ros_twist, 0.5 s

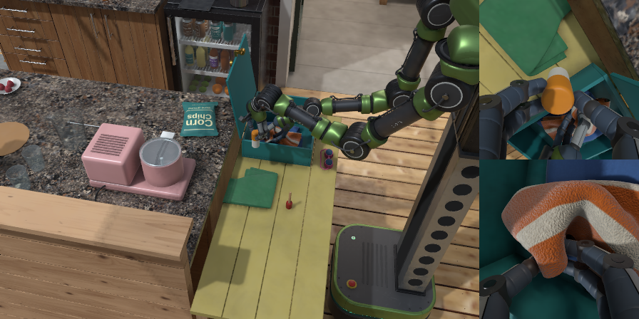R 605 -154 69, 44 0 -90, -85 -34 -41, 6, tips 0 -16 145, 12 8 146, -12 5 146. L 654 -12 214, 0 0 -100, 74 -67 0, 24, tips 0 21 145, 12 -21 147, -12 -19 146. Base. Camera 441 1347 1472, 14 -68 -72, -98 -20 -1

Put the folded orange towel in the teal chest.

right_twist: {linear: {x: -0.024, y: -0.004, z: -0.006}, angular: {x: 0.00, y: 0.00, z: 0.00}}
right_gripper: {position: 0.000}
right_thumb: {thumb_x: 0.000, thumb_y: 0.000, thumb_z: 0.000}
right_index: {index_x: 0.000, index_y: 0.000, index_z: 0.000}
right_middle: {middle_x: 0.000, middle_y: 0.000, middle_z: 0.000}
left_twist: {linear: {x: 0.000, y: 0.000, z: 0.000}, angular: {x: 0.00, y: 0.00, z: 0.00}}
left_gripper: {position: 0.010}
left_thumb: {thumb_x: 0.000, thumb_y: 0.000, thumb_z: 0.000}
left_index: {index_x: 0.000, index_y: 0.000, index_z: 0.000}
left_middle: {middle_x: 0.000, middle_y: 0.000, middle_z: 0.000}
cmd_vel: {linear: {x: 0.000, y: 0.000}, angular: {z: 0.000}}
